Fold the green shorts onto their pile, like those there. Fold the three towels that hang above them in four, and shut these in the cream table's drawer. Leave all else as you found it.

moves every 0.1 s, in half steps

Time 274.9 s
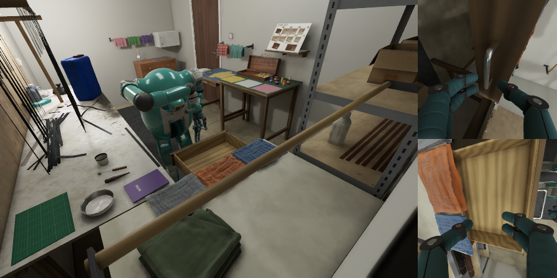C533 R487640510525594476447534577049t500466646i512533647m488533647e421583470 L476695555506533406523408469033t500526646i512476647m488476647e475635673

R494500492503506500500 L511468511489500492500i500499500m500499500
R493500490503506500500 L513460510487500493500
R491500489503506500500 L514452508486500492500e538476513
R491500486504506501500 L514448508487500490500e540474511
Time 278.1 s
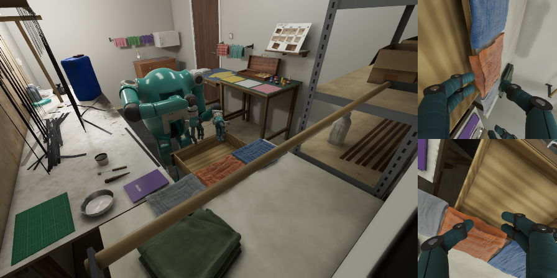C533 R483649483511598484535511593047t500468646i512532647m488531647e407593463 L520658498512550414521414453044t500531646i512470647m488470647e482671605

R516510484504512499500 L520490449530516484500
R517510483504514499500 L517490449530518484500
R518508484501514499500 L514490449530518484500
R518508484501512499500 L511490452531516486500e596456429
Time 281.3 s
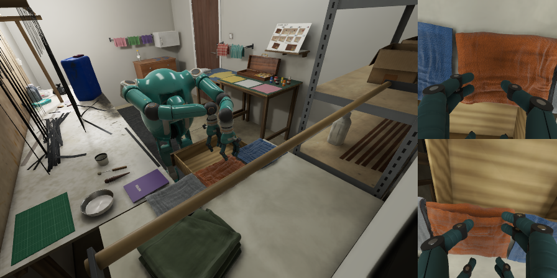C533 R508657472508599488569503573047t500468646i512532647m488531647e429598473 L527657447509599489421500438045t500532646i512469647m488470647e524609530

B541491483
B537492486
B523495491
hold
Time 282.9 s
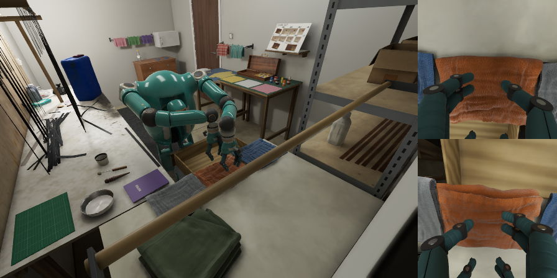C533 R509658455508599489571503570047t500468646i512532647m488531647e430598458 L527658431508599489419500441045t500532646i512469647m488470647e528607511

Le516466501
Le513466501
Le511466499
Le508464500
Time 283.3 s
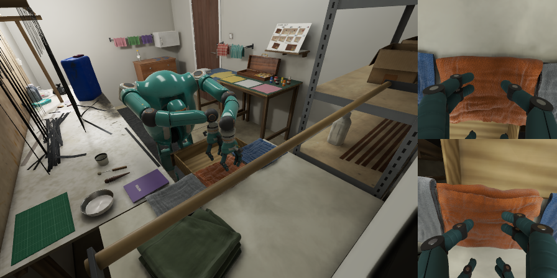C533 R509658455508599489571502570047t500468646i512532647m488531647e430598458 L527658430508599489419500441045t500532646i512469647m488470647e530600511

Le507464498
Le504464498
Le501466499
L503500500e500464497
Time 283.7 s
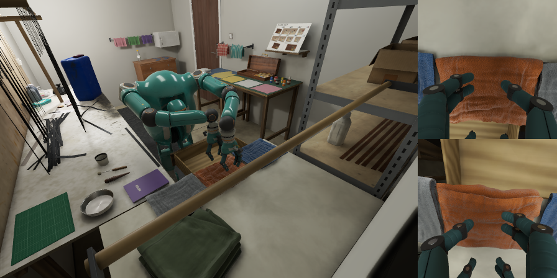C533 R509658455508599489571503570047t500468646i512532647m488531647e430598458 L527658430508599489419500441045t500532646i512469647m488470647e531592511

R500504500 L503504500e496476496
R501510499 L501510499
R503520497501502501500 L500520494501500501500
R504532496503502503500 L503534494503500503500
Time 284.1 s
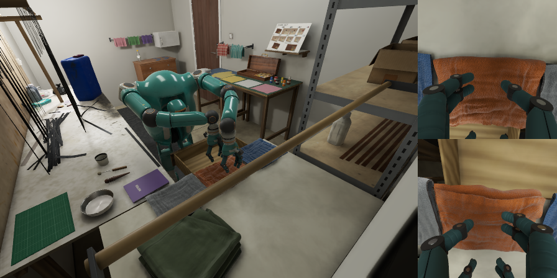C533 R509661455507599490572502570047t500468646i512532647m488531647e430599459 L527661430508599490419500441045t500532646i512469647m488470647e530590510

R504538496504502501500 L502540491503500503500
R504540496504502501500 L502538491503500503500
R503538494503502503500 L501536493503500503500
R501532496503502503500 L503534494503500503500
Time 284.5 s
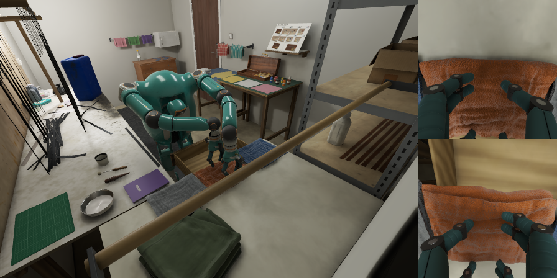C533 R510669454505600492573502569047t500468646i512532647m488531647e432603462 L527669428505600492419500441045t500532646i512469647m488470647e524596507

R503528497 L503530497
R503528497 L503526497
R501524499 L503522497
R500518500 L501518499
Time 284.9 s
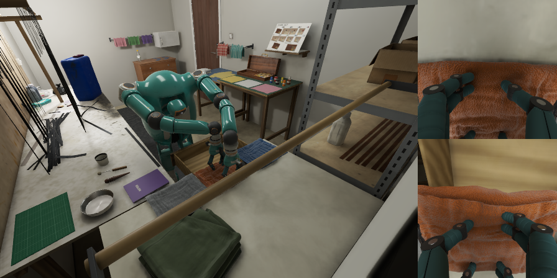C533 R511675453505600493573501568046t500468646i512532646m488531647e434606464 L528675428505600493419500441045t500532646i512469647m488470647e519600505

R500512500 L501512499
R500510497 L501508499
hold
R499508499i500500501 Lm500499500
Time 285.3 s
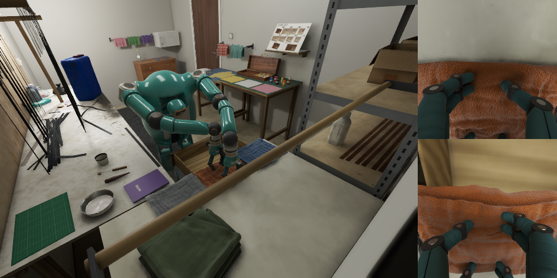C533 R511675454505600493573501569046t500468646i512531646m488531646e434607465 L528676428505600492419500441045t500532646i512469647m488470647e517601505

hold
Rm500501500
hold
Lt500500499
hold
Le500492497
Ri500500502m500502501
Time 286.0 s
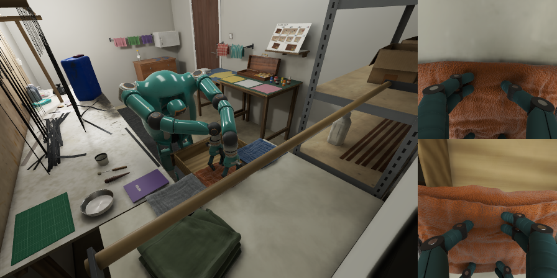C533 R511675454506600493573500568046t500468646i512531646m488530646e434607464 L528676428505600493419500441045t500532645i512469647m488469646e517600504

L500504500
R500506497
Lt500501501
Rt500501500i500498501m500499500 Lt500500501i500502500m500501500
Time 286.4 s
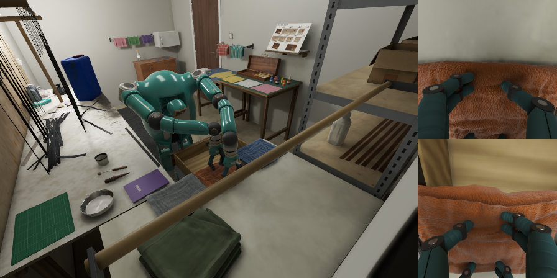C533 R511675454506600494573500569046t500468646i512531647m488531647e434607464 L528676428505600492419500441045t500532645i512469647m488469646e517600504

Rt500504499i500496499m500497499 Lt500496500i500504499m500503500
Rt500510498i500492498m500492498 Lt500488497i500510498m500509498
Rt500514497i500489498m500489498 Lt500482495i500514497m500514497
R497506497t500510498m500492499 Lt500487497i500511498
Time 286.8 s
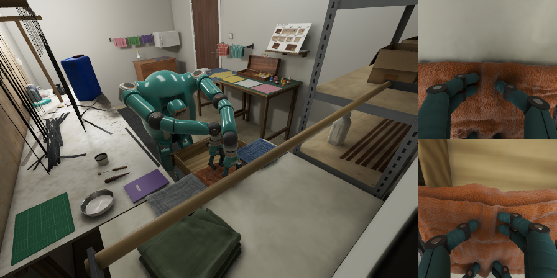C533 R511675453505600493573501568028t500478643i512523645m488523645e434607464 L528676428505600493419500441023t500519642i512479645m488478644e518600504

Rt500507499i500493500m500494500 Lt500494499m500507499
Rt500502500 Lt500500502i500502501m500503501
Rt500500501i500498501 L500502500t500502502m500501502
Rt500499501i500500501m500500501 Lt500503501i500499501m500499501
Rt500496501i500503501m500503501 Lt500505501i500496501m500496501
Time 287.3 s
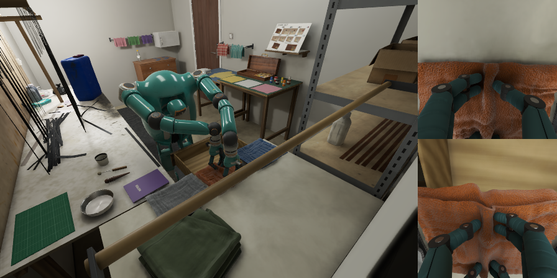C533 R511675453505600493573501568022t500481644i512519645m488520646e434607464 L528676428505600492419500441019t500518643i512483645m488482645e518600504

Rt500494501i500505501m500505501 Lt500508502i500493501m500494501
Rt500494502i500506502 Lt500507502i500493501m500493501
Rt500495502i500506502m500505501 Lt500506502i500494502m500493502
Rt500498501i500504502m500502501 Lt500502501i500498501m500497501
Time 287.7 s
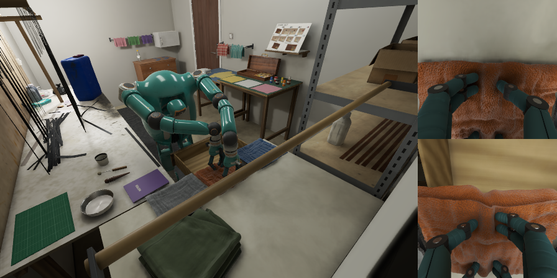C533 R511675453505600493573501568030t500475646i512521646m488523646e434607464 L528676428505600492419500441031t500525645i512476647m488477646e518600504

Rt500503499i500500501m500499500 Lt500498500i500501500m500501501
Rt500507498i500496499m500495499 Lt500492498i500506498m500506499
Rt500510497i500494499m500493498 Lt500488496i500509497m500509498
Rt500509498m500493499 Lt500489497i500509498
Rt500512496i500491498m500490498 Lt500489497i500509498m500509498
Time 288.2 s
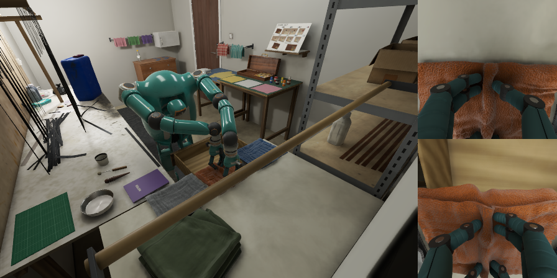C533 R511675453505600493573501568017t500483643i512517645m488518645e434607464 L528676428505600493419500441015t500515642i512483644m488483645e518600504

Rt500511497i500491498m500491498 Li500507499
Rt500511496i500490497m500490497 Lt500492498i500507499m500508499
Rt500508498m500492498 Lt500494498
Ri500493499 Lt500493498i500506499m500507499
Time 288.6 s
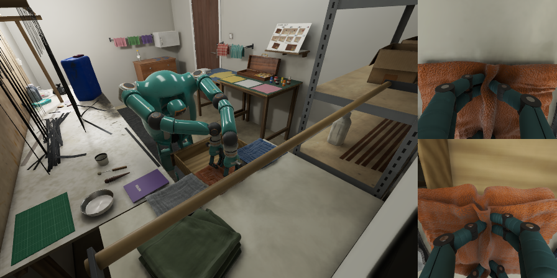C533 R511675453505600493573501568006t500489642i512511644m488514645e434607464 L528676428505600492419500441006t500511643i512489644m488487645e518600504

Rm500491498 Lm500507498
Rt500513494i500489496m500486495 Lt500489495i500509497m500510496
Rt500514494i500488496m500485495 Lt500488495m500510496
Rt500516492i500486494m500484493 Lt500483492i500513495m500514495
Rt500516492m500484493 Lt500482491m500515494
Rt500516492m500484493 Li500513495
Lt500482491i500513495m500515494
Rt500516492i500486495m500484493
hold
Ri500486494 Li500514494
Rt500517492i500486494m500484493
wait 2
Rt500517491i500485494m500483493
hold
Rm500483492
Rm500483492
hold
R499502499 L500500500
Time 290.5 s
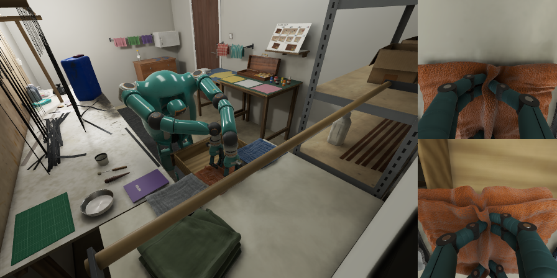C533 R511675453505600493573501568002t500491643i512510645m488511646e434607464 L528676428505600492419500441004t500510643i512491644m488489645e518600504

R499496499 L500496500
R499488499 L501488499
R500478500 L501478499t500481490e506478500
R500472500i500484493 L500470500e508474500
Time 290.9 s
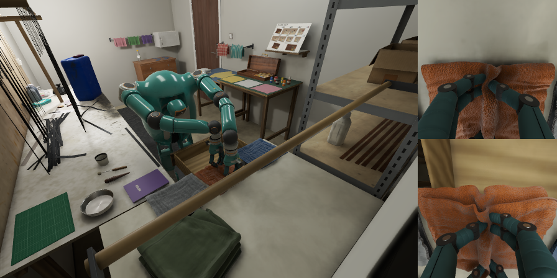C533 R511672453505600493573501568002t500491643i512510645m488511646e433605464 L528672427505600492419500441003t500510643i512491644m488489645e519598504

R500470500t500518491 L500468500e510476501
R500470500 L499472501e510482501
R500470500 L501472501e510482501
R501470501m500483492 L501470501e509482502
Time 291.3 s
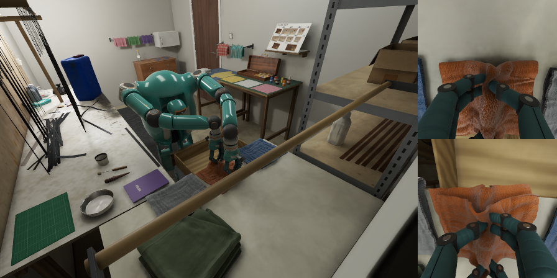C533 R511665453505600493573501568002t500492643i512510645m488511646e433602462 L528666428505600492419500441003t500510643i512491644m488489645e521593505

R499474501 L499474501e507484501
R500478500 L500478500e506488500
R500486500 L500486500e503492500
R501492501 L500494500e501496499
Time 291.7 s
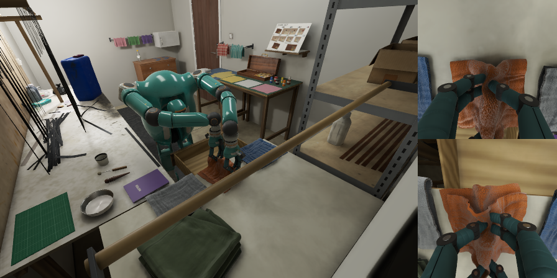C533 R511661453505600493573501568002t500491643i512510645m488511646e433599462 L528661428505600492419500441003t500510643i512491644m488489645e523590506

Le499498499
hold
hold
hold
hold
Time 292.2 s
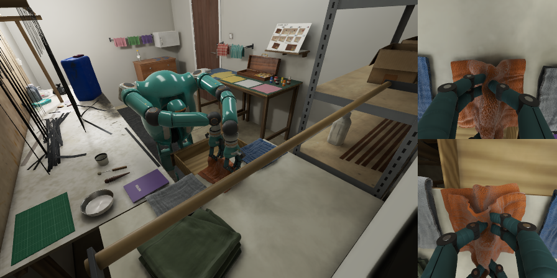C533 R511661453505600493573501568002t500491643i512510645m488511646e433599462 L528661428505600493419500441003t500510643i512491644m488489645e523589506

R499502501 L499502501
hold
L501502501
R500502500
hold
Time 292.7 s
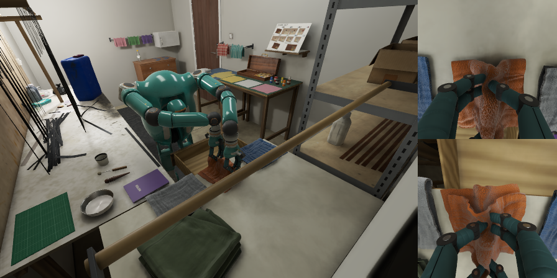C533 R510661453505600493573501568002t500491643i512510645m488511646e433599462 L528662428505600492419500441003t500510643i512491644m488489645e523589506

hold
R500496500 L499498501
R500492500 L499494501
R499486501 L500486503
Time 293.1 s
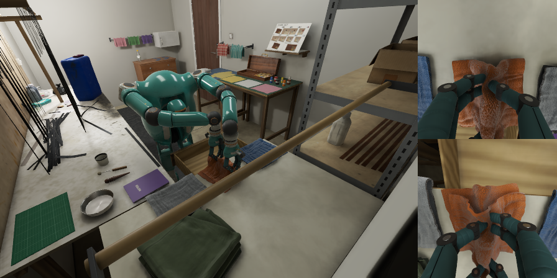C533 R510660453505600493573501568002t500491643i512510645m488511646e433599462 L528661428505600493419500441003t500510643i512491644m488490645e523589506

R499480504 L500480503
R499474504 L500474503
R499470504 L499472501
R497470503 L500470503
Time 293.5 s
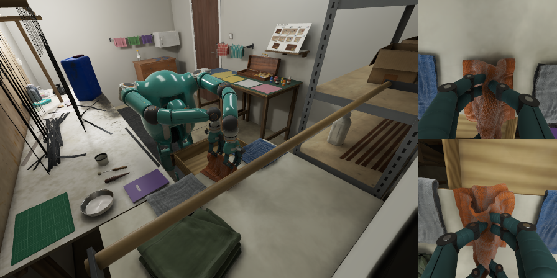C533 R510654454505600493573501568002t500491643i512510645m488511646e432596461 L528655428505600492419500441003t500510643i512491644m488489645e525585507

R497470503 L499470504
R499470504 L499470504
R500470506501500499500 L499470504
R499470504 L500470503
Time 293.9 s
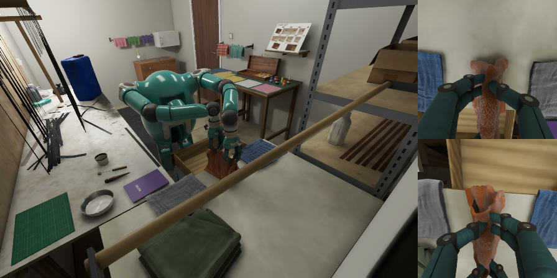C533 R510648455505600493573501568002t500491643i512510645m488511646e432593460 L528648429505600492419500441003t500510643i512491644m488489645e527581508

R497470503 L500470503
R499474504 L499474501
R500476503 L500476503
R500482503 L500484503
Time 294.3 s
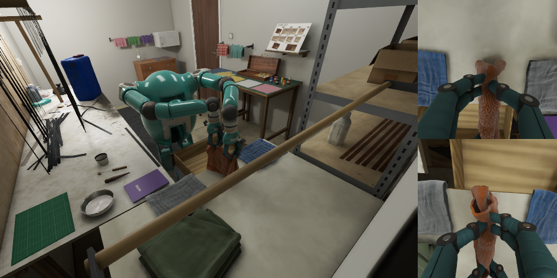C533 R510642456505600493573501568002t500491643i512510645m488511646e432590459 L528643430505600492419500441003t500510643i512491644m488489645e528578509

R499490501 L501490501
L500496500
R500498500
hold
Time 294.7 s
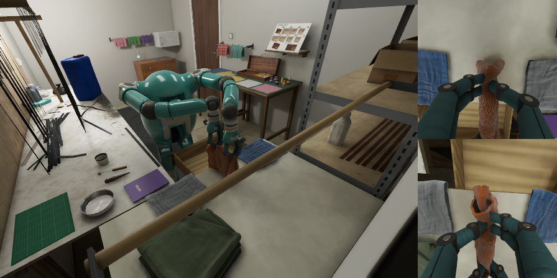C533 R509641456505600493573501568002t500491643i512510645m488511646e432589459 L528642430505600493419500441003t500510643i512491644m488489645e528577509

hold
hold
hold
hold
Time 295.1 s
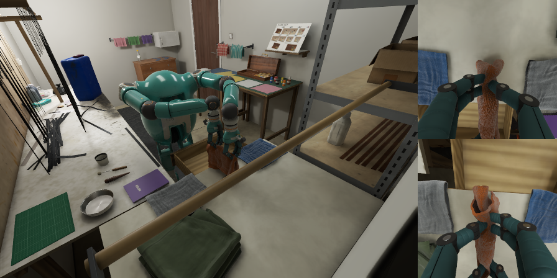C533 R510641456505600493573501568002t500491643i512510645m488511646e432589459 L528642430505600493419500441003t500510643i512491644m488489645e528577509

hold
hold
hold
hold
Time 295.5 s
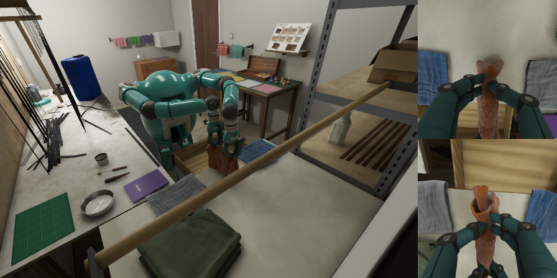C533 R510641456505600493573501568002t500491643i512510645m488511646e432589459 L528642430505600493419500441003t500510643i512491644m488489645e528577509

hold
hold
hold
hold
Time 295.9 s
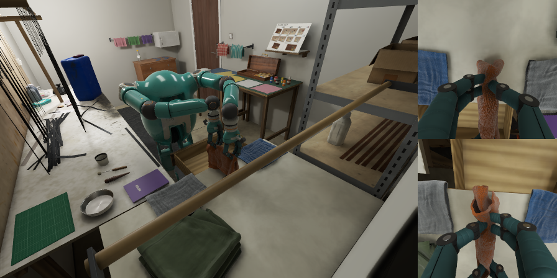C533 R510641456505600493573501568002t500491643i512510645m488511646e432589459 L528642430505600493419500441003t500510643i512491644m488489645e528577509

hold
hold
hold
hold
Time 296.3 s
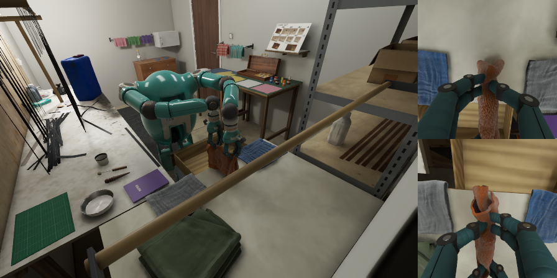C533 R510641456505600493573501568002t500491643i512510645m488511646e432589459 L528642430505600493419500441003t500510643i512491644m488489645e528577509

hold
hold
hold
hold
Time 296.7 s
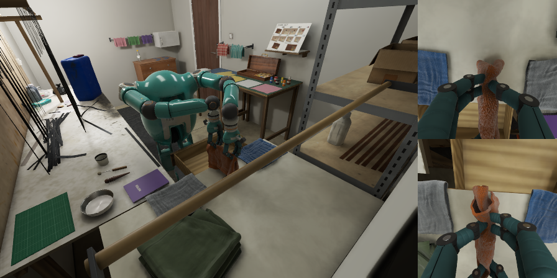C533 R510641456505600493573501568002t500491643i512510645m488511646e432589459 L528642430505600493419500441003t500510643i512491644m488489645e528577509

hold
hold
hold
hold
hold
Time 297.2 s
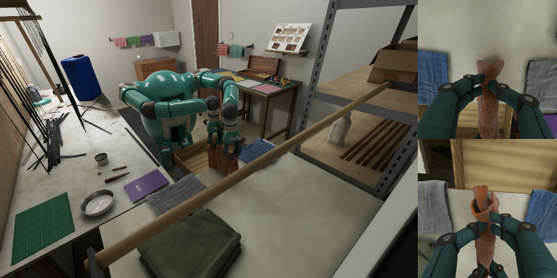C533 R510641456505600493573501568002t500491643i512510645m488511646e432589459 L528642430505600493419500441003t500510643i512491644m488489645e528577509

hold
B495503500
B484509500
B470516500
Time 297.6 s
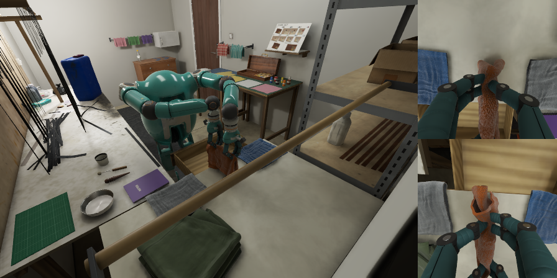C533 R510642458505600494573500568002t500491643i512510645m488511646e432589462 L528643432505600493419500441003t500510643i512491644m488489645e528577512

B461520501
B459521501
B466517501
B481510500
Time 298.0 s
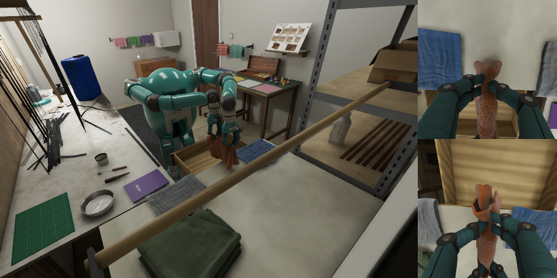C533 R510641479505600493573501569002t500491643i512510645m488511646e432589481 L528641453505600492419499441003t500510643i512491644m488489645e528577531

hold
hold
hold
Lm500515493
